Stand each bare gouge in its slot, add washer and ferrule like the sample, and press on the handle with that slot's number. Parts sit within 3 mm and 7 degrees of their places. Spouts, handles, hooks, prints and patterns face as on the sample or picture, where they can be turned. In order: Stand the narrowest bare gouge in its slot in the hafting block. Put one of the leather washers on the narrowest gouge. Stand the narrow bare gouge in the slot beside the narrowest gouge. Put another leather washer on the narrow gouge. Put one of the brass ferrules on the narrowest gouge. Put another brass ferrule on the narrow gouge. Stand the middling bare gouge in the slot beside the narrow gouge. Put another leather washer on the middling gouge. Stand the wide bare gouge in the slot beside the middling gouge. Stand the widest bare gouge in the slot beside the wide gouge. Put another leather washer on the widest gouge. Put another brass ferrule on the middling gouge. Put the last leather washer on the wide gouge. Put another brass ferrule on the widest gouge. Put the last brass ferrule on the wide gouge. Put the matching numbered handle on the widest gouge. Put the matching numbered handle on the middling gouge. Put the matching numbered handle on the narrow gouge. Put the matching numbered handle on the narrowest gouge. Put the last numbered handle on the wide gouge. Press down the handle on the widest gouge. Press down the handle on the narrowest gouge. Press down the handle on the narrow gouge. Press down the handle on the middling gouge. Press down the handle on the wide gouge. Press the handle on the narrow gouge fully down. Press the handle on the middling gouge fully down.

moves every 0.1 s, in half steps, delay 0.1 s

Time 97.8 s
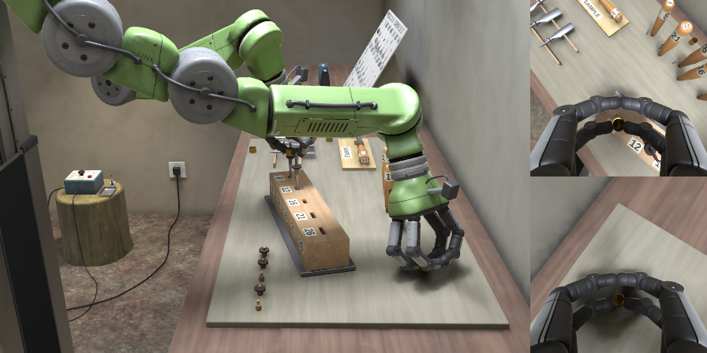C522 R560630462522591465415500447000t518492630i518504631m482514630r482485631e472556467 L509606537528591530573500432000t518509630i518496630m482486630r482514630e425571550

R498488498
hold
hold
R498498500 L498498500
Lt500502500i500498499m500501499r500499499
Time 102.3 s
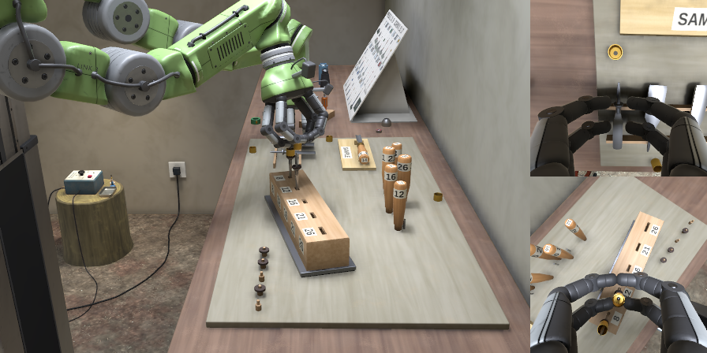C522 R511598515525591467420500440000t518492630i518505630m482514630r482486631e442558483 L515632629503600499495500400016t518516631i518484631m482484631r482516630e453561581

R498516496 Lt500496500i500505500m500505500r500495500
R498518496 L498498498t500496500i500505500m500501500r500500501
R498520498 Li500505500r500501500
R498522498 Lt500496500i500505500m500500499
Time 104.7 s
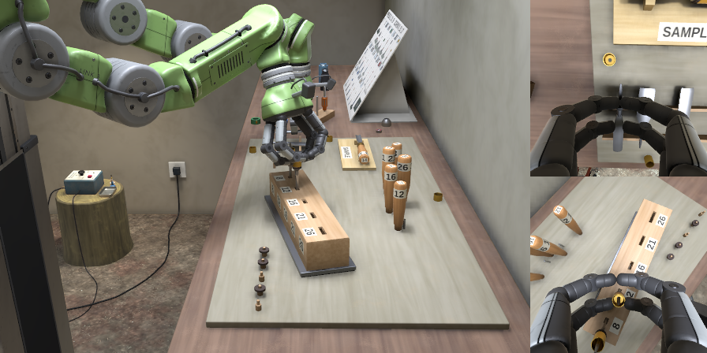C522 R511606515525591467420500440006t518487630i518509630m482515630r482484630e441561482 L519626624507600500495501400000t518509630i518494631m482488630r482513631e452561578

R498486498 L547458411505496476500
R498474496t500497500 L546452403504496472500i500507496m500507496r500492496
R496464496 L540452399504494468500t500495497i500508495m500508495r500491495
R496458494500498500500t500501500 L534452398504494466500i500509494m500509495r500490495
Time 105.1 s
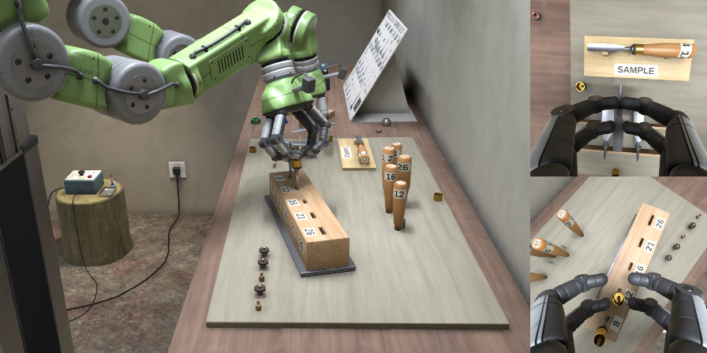C522 R511602515525591468420500440024t518479631i518520631m482520630r482481630e441560482 L528618608523597504498505400000t518509630i518494631m482488630r482513631e447564570

R493456478500496500500 L526454396504494462500
R490462459500494500500 L522454395504496460500
R482484431500492500500i500499500 L516454393504494458500
R477506411500490500500 L512454391504494458500
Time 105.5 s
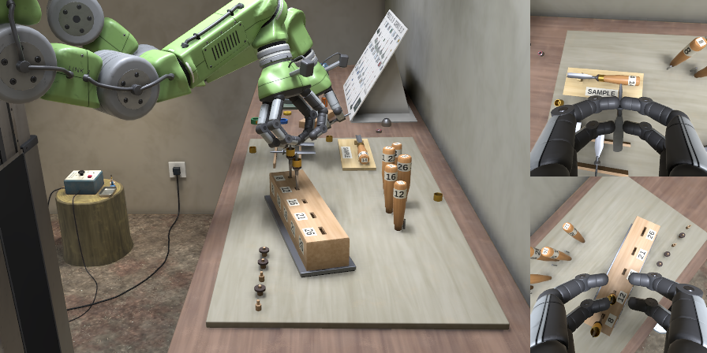C522 R510595510526591469422501437024t518480631i518520631m482520630r482480630e440558480 L534608587547588509504508400000t518509630i518494630m482488630r482513631e435570559

R474524399500486502500 L506456391503494456500
R476534399498484502500 L500458392503496456500
R476542399498484500500e434526436 L494460392503496454500
R476546403498484500500 L488464393503496454500
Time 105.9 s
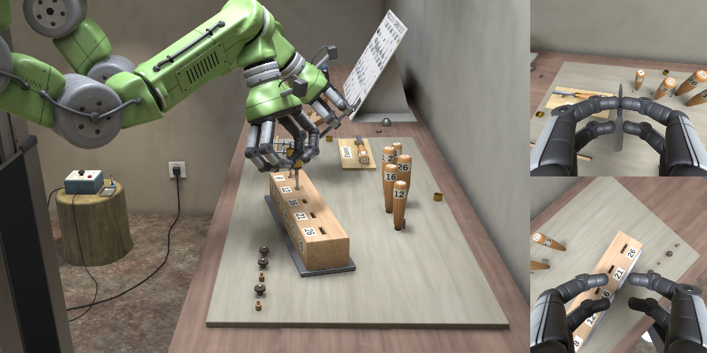C522 R505601487529592472430500429023t518480631i518519631m482520630r482480630e425565463 L536598562574566514512508401000t518509630i518494630m482488630r482513631e415575553

R474548405500484500500 L482466391501496456500
R474550405500482498500 L476466391501498456500
R476552405498484498500 L470470392501498456500
R476552407498486498500 L464476392502498458500
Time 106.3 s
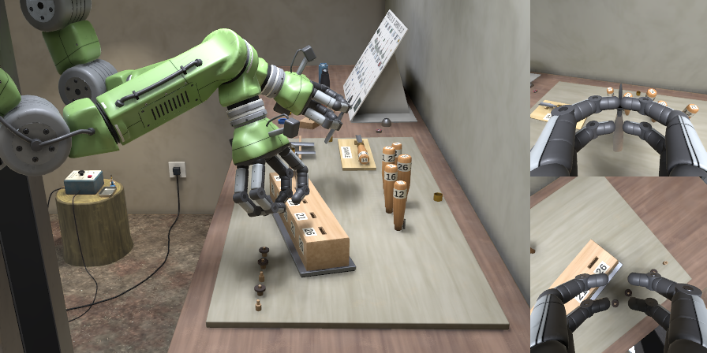C522 R500610470532592476438501421023t518480631i518519631m482520630r482480630e414569455 L533591543588543517516506401000t518509630i518494630m482488630r482513631e406576556

R479550413498488500500 L458480392502498460500
R479544421498490500500 L452488393502500464500
R485532443 L446500397500500466500
R490522465500498498500 L442514405500500468500
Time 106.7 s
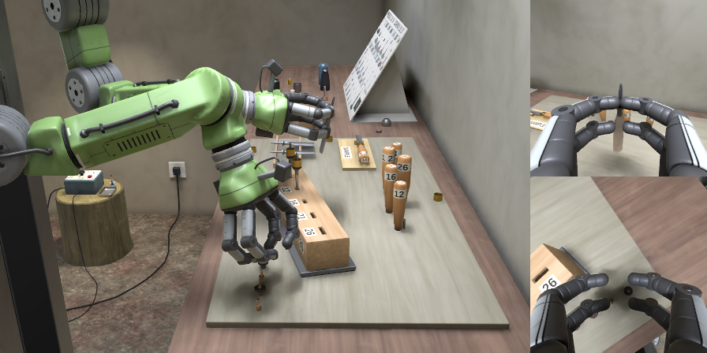C522 R496621451534592478445500417023t518480631i518519631m482520630r482480630e400571452 L522587518597515518518502402000t518509630i518494630m482488630r482513631e409580563

R495510484 L447534423500498474500
L459550442501498480500
R500498500498500500500 L474552467499500488500
L487542487500500494500
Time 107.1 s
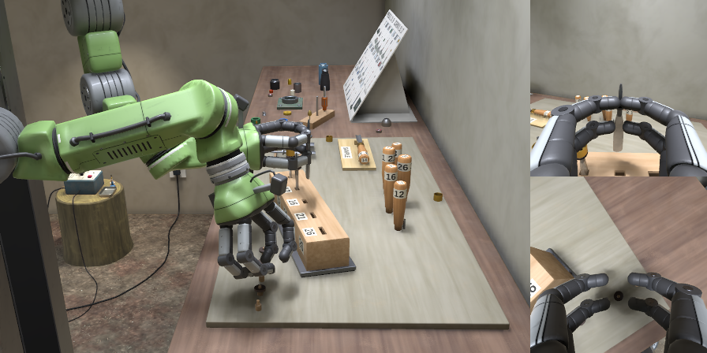C522 R496622449534591478445500416023t518480631i518519631m482520630r482480630e398571452 L513594505598500519519499402000t518509630i518494630m482488630r482513631e414582559

L496524500500500498500t500497498i500506496m500506497r500492495
L498508502
hold
hold
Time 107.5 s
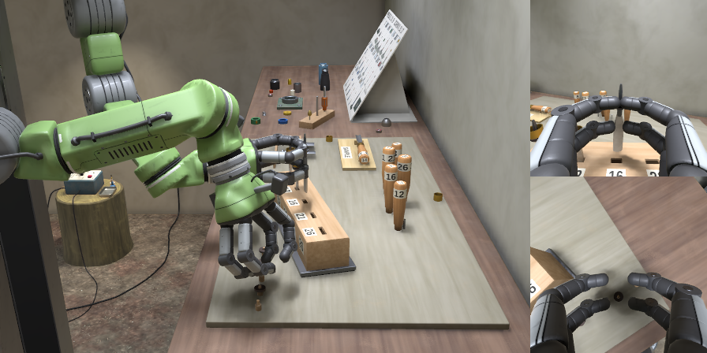C522 R496622449534591478445500416023t518480631i518519631m482520630r482480630e399571452 L513597505598499519519499402000t518509630i518494630m482488630r482513631e415582559

R498500500
hold
L500500502
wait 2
L498498502
hold
R498500500 L498500500
R498512502 L498510500
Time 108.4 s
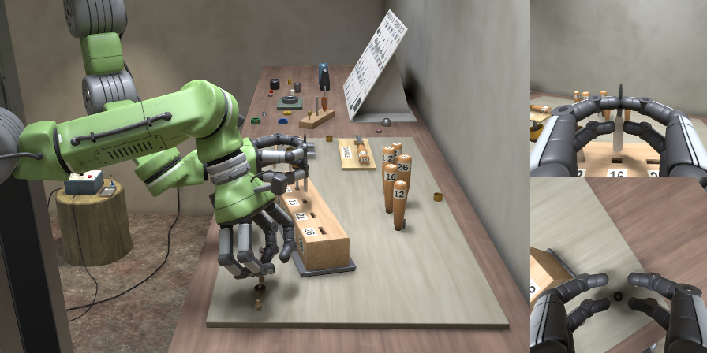C522 R496622449534591478445500416023t518480631i518519631m482520630r482480630e398571452 L513597505598499519519499402000t518509630i518494630m482488630r482513631e415582559

R498524502 L498518502500500498500
R498534502 L498520502
R498536502 L498516502
R498532502 L498516500
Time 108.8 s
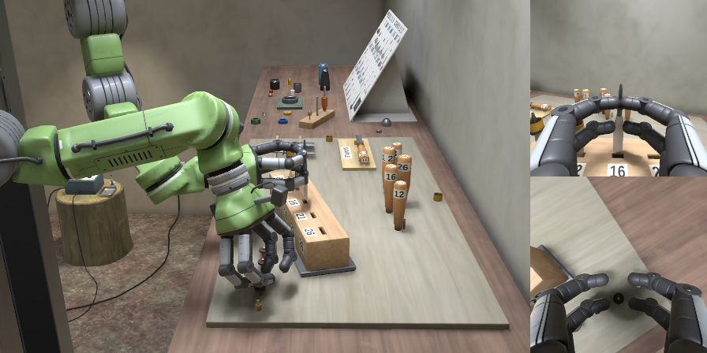C522 R496629450534591477445500416023t518480631i518519631m482520630r482480630e398573452 L513601505598498519519499402000t518509630i518494630m482488630r482513631e415583558

R498522502t500503500i500497500m500497500r500503500 L498514500
R498512502t500505500i500495500m500495500r500505500 L498512500
R500506500i500495500 L498508502
Rt500504500i500495500m500495500r500505500 L500504502
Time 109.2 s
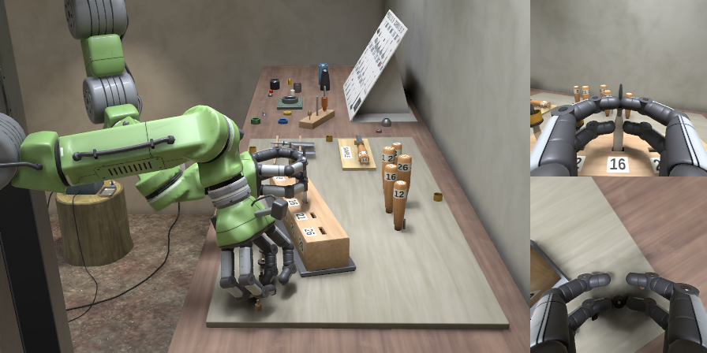C522 R496632450534591478445500416015t518485631i518516631m482516630r482484630e398573452 L513604505598498519519499402000t518509630i518494630m482488630r482513631e415583558

Rt500503500i500495500m500495500r500505500
Rt500503500i500495500m500500501r500499500 Lt500496498i500507496m500507497r500491495
Rt500503500i500495500m500501500r500499500 Lt500497499i500506497m500506498
Rt500503500i500495500
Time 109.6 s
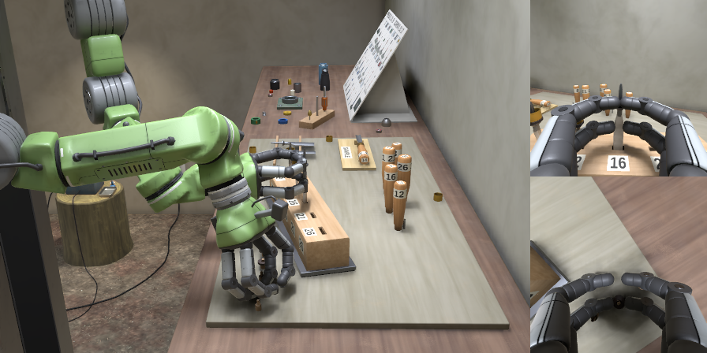C522 R496632450534591478445500416007t518488631i518511631m482515631r482485631e398573452 L513604505598498519519499402000t518509630i518494630m482488630r482514630e415583558

Rt500504500i500495500m500500499 Lm500506497r500492495
Rt500504500i500495500 Lt500496498i500507496m500507497r500491495
Rt500504500 Lt500496497i500508495m500508496r500490494
Rt500504500 Lt500497498i500506496m500506497r500492495
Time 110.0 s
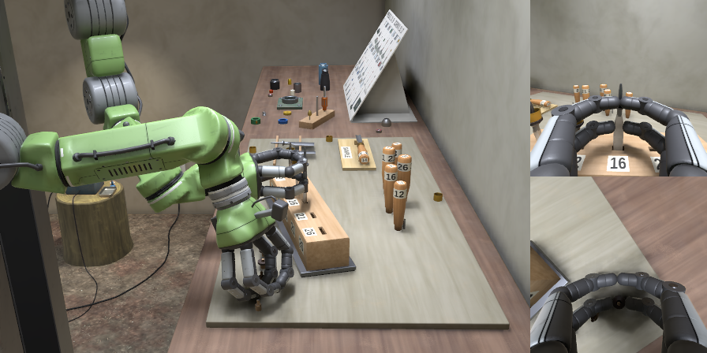C522 R496632450534591478445500416000t518492631i518506631m482516631r482484631e398573452 L513604505598498519519498402000t518509631i518494631m482488630r482514630e415583558

Rt500500499i500498498m500499499r500502499
Rt500500498i500496497m500496498r500504498
R498498502
R498494502t500502499i500495498m500496499r500504499
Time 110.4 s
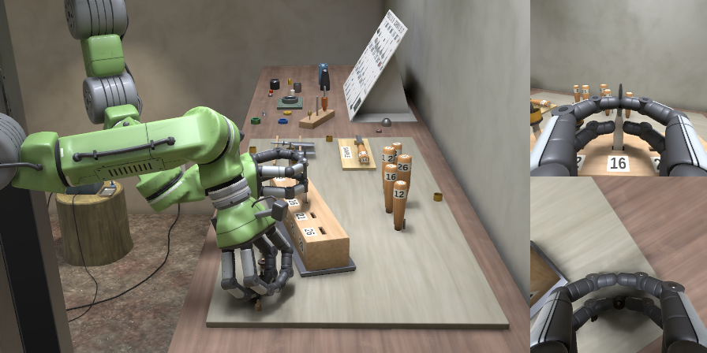C522 R496632450534591478445500416000t518492630i518505630m482515630r482485630e398573452 L513604505598498519519498402000t518509631i518494631m482488630r482514630e415583558

R498490500t500502499r500504499
R498486500
R500484500
R500484502
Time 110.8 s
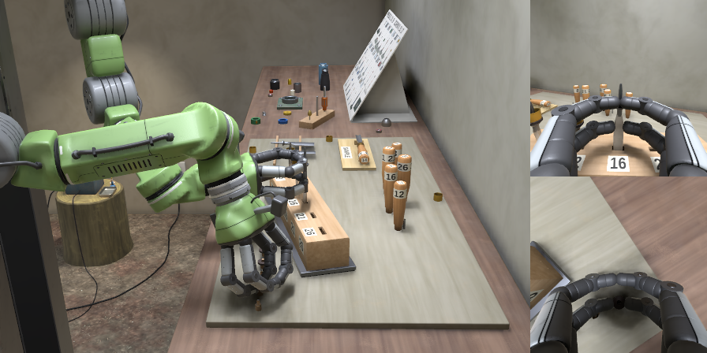C522 R496630450534591478445500416000t518492631i518504631m482515630r482486631e398573452 L513604505598498519519498402000t518509631i518494631m482488630r482514630e415583558

R498488502
R498492502
R500496500
Ri500497498
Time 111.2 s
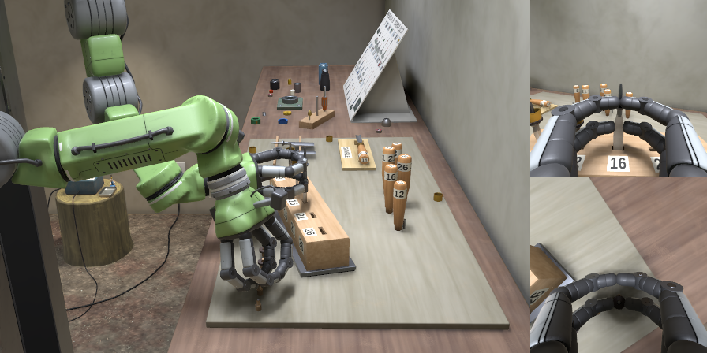C522 R496628450534591478445500416000t518492631i518504631m482515630r482486631e398573452 L513604505598498519519498402000t518509631i518494631m482488630r482514630e415583558

hold
L498500500
Rt500501499 L498508500
L498516500
Ri500498498 L500524500
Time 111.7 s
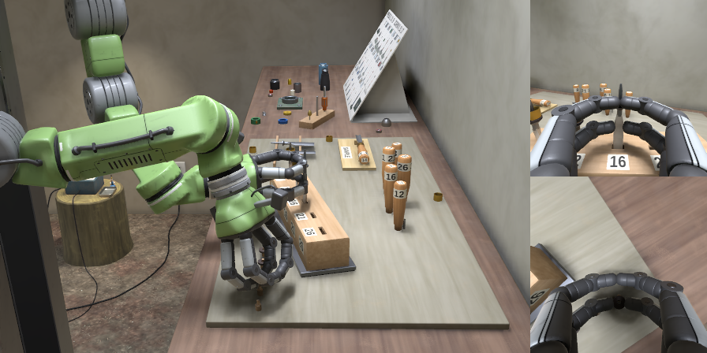C522 R496628450534591478445500416000t518491631i518504631m482515630r482486631e398573452 L513606505598498519519498402000t518509631i518494631m482488630r482514630e416583557

L498526502
L498524502
L500520500
L500514500
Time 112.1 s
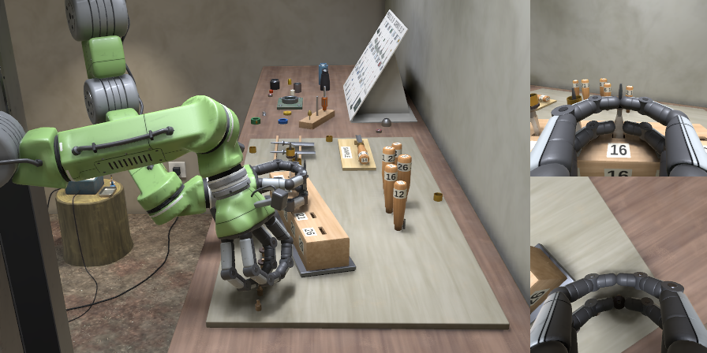C522 R496628450534591478445500416000t518491630i518504630m482515630r482486631e398573452 L513610505598498519519498402000t518509631i518494631m482488630r482514630e416584556

Lt500498498i500505497m500504498r500494497
L498498502t500499499i500502499m500502499r500498499
R498498502 Lt500501500i500499500m500499500r500501500
R500488506 Lt500501500i500498500
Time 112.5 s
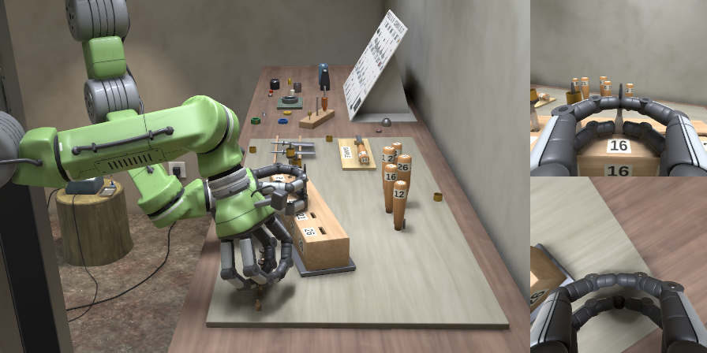C522 R496628450534591478445500416000t518491630i518504630m482515630r482486631e398573452 L513612505598498519519499402000t518509631i518494631m482488630r482514630e417584556

R507474512500498500500 L498498500t500502500i500497500m500497500r500502500
R520456531 L488496499t500506500i500492500m500495500r500505500
R531446550500498500500 L476494497498500500500t500507500i500490500m500494500r500506500
R542440570500496500500 L466490504488500505500m500497500r500503500
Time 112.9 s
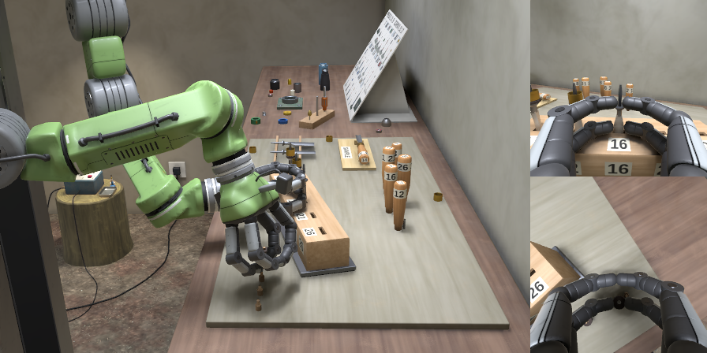C522 R499622454535591478446500416000t518491630i518504630m482515630r482486631e401572452 L511611505598498519519498402008t518513631i518489631m482485630r482517630e416584556

R547442579500494500500 L465484516477500509500t500503500r500500501
R551444585500494500500 L470474536457496515500r500498500
R551448585502494500500 L477468553441494518500t500502500i500498500m500498500r500501500
R551448585502494500500 L486466561431490522500t500503500i500498500
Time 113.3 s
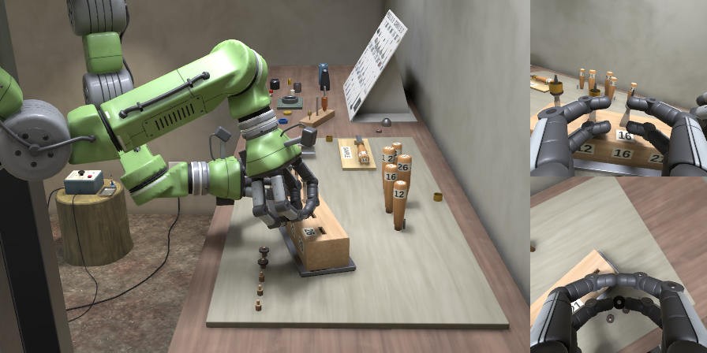C522 R510609472535591479450500414000t518491630i518504630m482515630r482486631e418569457 L504607511597513519522473406019t518518631i518482631m482482630r482518630e411581567

R551450585 L492472561429484524500t500502500i500498500
R549454581500496500500 L495476556429478524500
R544460572500496500500 L497480552429476524500
R531470552 L497482550431470524500
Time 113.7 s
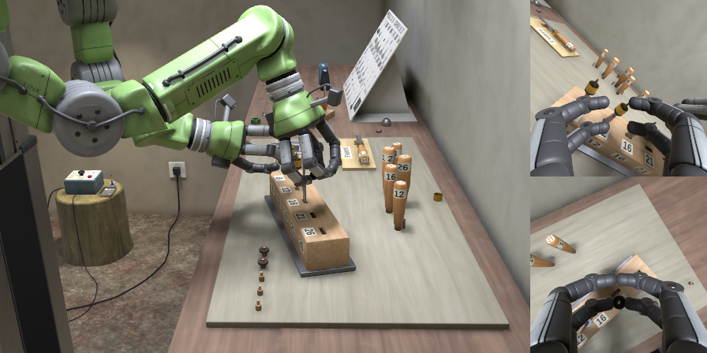C522 R520600489536591480452499412000t518491630i518504630m482515630r482486631e433564466 L503603523590540518541436435023t518520631i518481631m482481630r482520630e403577575

R518480533502498500500 L499484550433466526500
R507490514 L499488550435462526500
L499490548437458526500
L499492548442454527500
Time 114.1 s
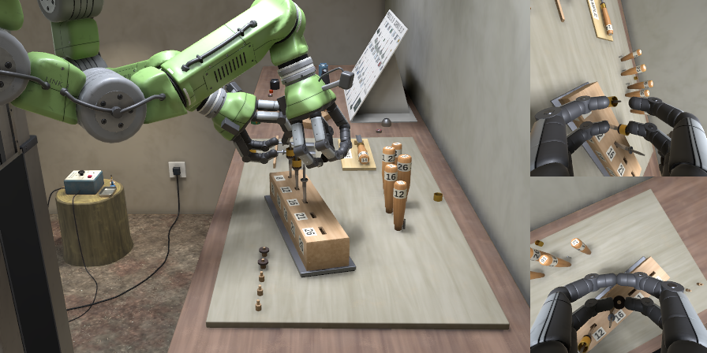C522 R523597494536591481453500412000t518491630i518504630m482515630r482486631e437562469 L503601533578561516563426476023t518520631i518480631m482481630r482520630e397576572

L503492548446450529500
L503494548448448529500
L503498548452444529500
L503500550456442531500
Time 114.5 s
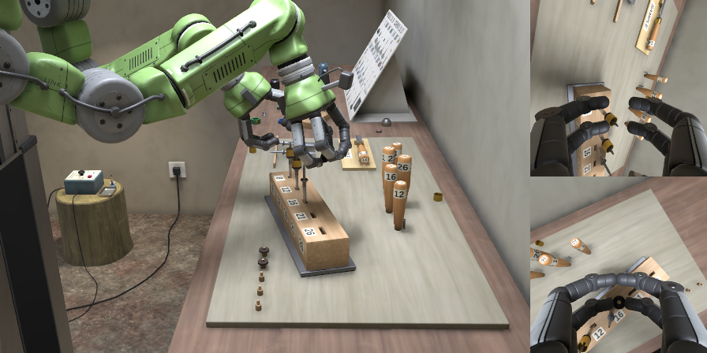C522 R523597494536591481453500412000t518491630i518504630m482515630r482486631e437563469 L503601544555582511575445536023t518520631i518480631m482481630r482520630e400576559

L505500550460440532500
L505502552466436532500
L503504554470434534500
L503506556474434536500
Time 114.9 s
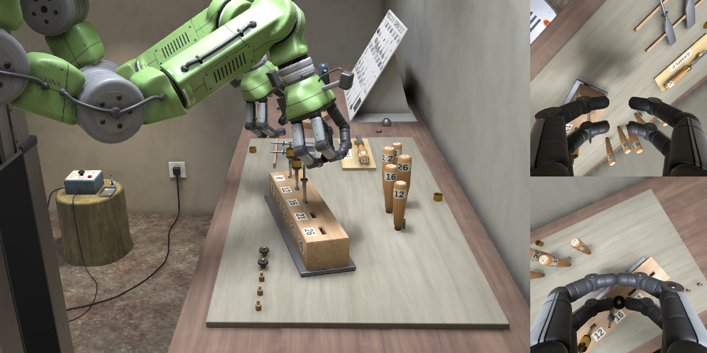C522 R523597494536591481453500412000t518491630i518504630m482515630r482486631e437563469 L504602555531595507558476578023t518520631i518480631m482481630r482520630e415576553

L504508560478432535500
L506512564484432535500
L506518570488436533500
L505524582492448527500
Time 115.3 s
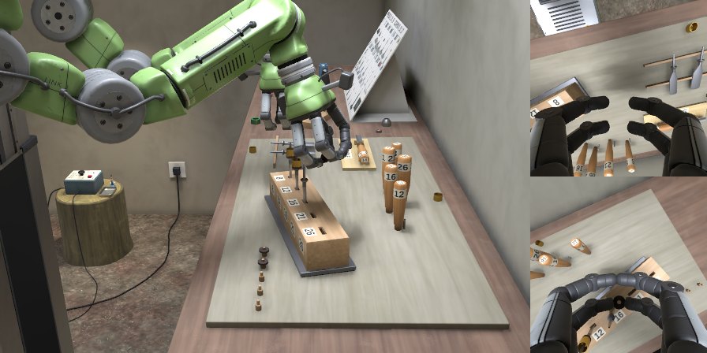C522 R523597494536591481453500412000t518491630i518504630m482515630r482486631e437563469 L505604566507600503524496597023t518520631i518480631m482481630r482520630e428572554

L503534592497464520500
L504542598501482510500
L504548598
L504552594502500500500
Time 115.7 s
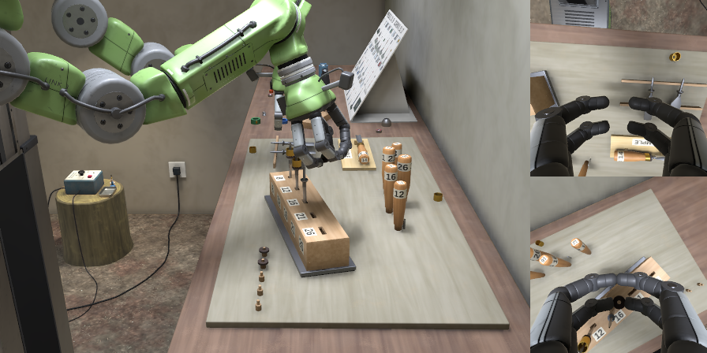C522 R523597494536591481453500412000t518491630i518504630m482515630r482486631e437563469 L506613588494600499501501600023t518520631i518480631m482481630r482520630e440570561

L503552582
L501542558
L502528534
L501512514
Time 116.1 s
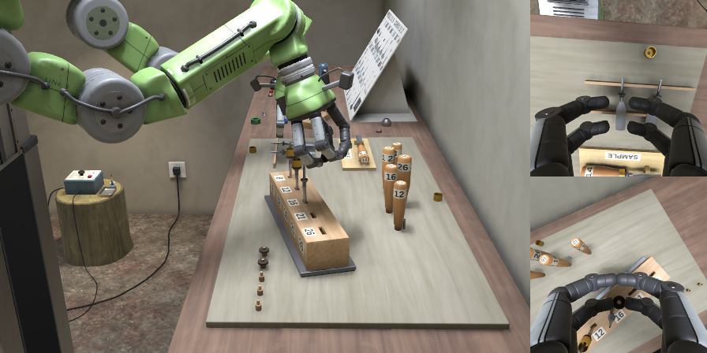C522 R523597494536591481453500412000t518491630i518504630m482515630r482486631e437563469 L506621601494600499501501600023t518520631i518480631m482481630r482520630e443572566

L498502502
hold
hold
hold
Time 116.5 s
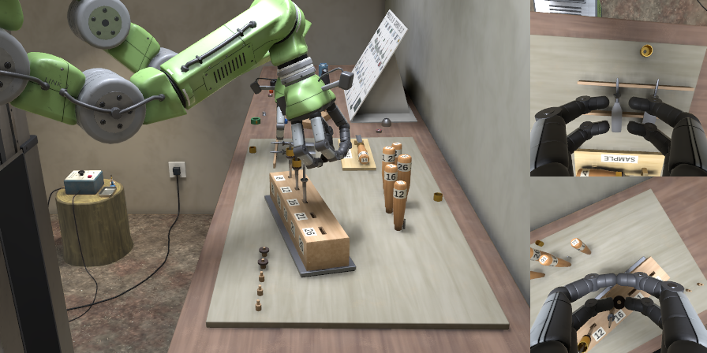C522 R523597494536591481453500412000t518491630i518504630m482515630r482486631e437563469 L507622602494600500501500600023t518520631i518480631m482481630r482520630e443573566

hold
hold
L498498496
hold
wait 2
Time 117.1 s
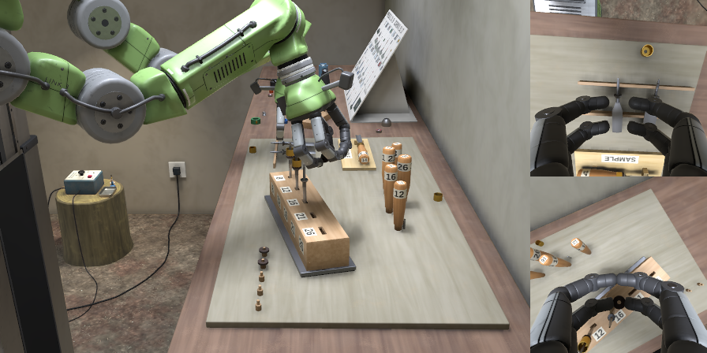C522 R523597494536591481453500412000t518491630i518504630m482515630r482486631e437563469 L507622602494600500502500600023t518520631i518480631m482481630r482520630e443573566

R488498509 L498510498
R479500521 L496524496
R468504534 L496534496
R462506540 L496536496
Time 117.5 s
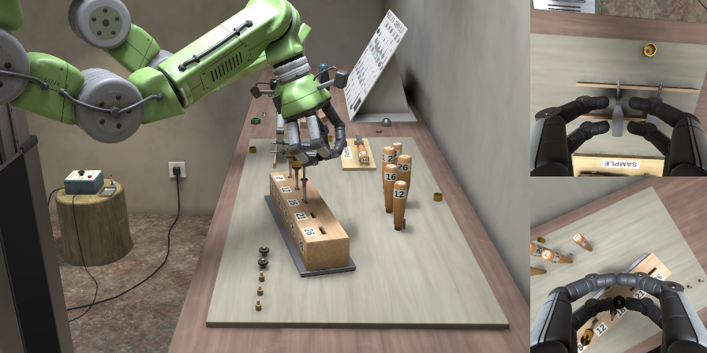C522 R520598498536591481453500412000t518491630i518504630m482515630r482486631e435563469 L506627601494600500502500600023t518520631i518480631m482481630r482520630e442574566

R470510530 L496530496
R485514513 L498520498t500496500i500503500m500503500r500497500
R494518500 L498510498t500494500i500505500m500505500r500495500
R498516498 L498506498i500505500
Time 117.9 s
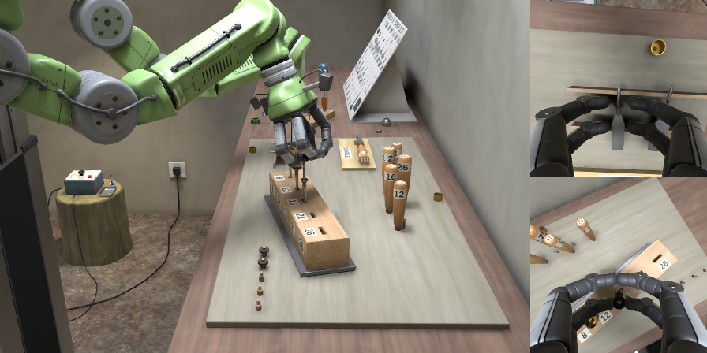C522 R516600502536591481453500412000t518491630i518504630m482515630r482486631e434564470 L506632601494600500502500600018t518516631i518482631m482483630r482518630e441576565

R498518498 Lt500496500i500505500m500505500r500495500
R498520498 L498498498i500505500m500505500r500495500
R498522498 Lt500498500i500505500m500499500r500501500
R498522498 Lt500497500i500505500m500499500r500501500
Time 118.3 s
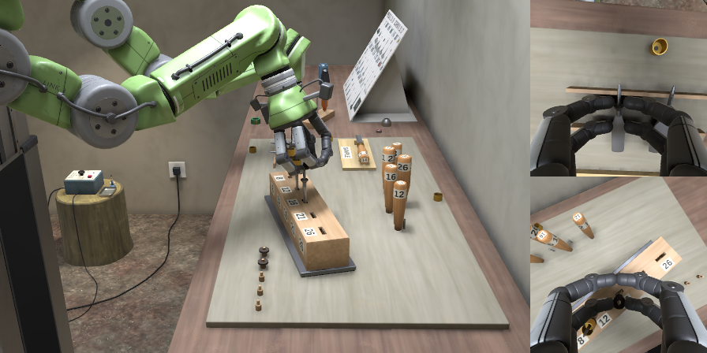C522 R516605502536591481453500412000t518491630i518504630m482515630r482486631e433566470 L506632601495600500502500600008t518513631i518488631m482485631r482515631e441576565

R498520498 Lt500496500i500505500
R498518498 Lt500496500i500505500
R498512498 Lt500496500i500505500
Lt500499500i500501500
